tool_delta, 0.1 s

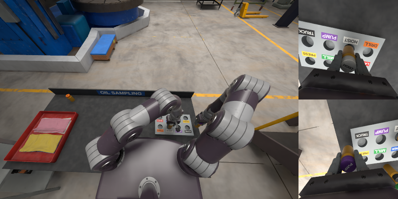R 390 753 292, 1 100 0, -100 1 3, 38. L 174 784 297, 0 100 0, -100 0 3, 38. Base. Camera 875, 0 82 57, 100 0 0

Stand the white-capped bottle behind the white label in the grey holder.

R500500500500500500495 L500502503500500499496 B500500500
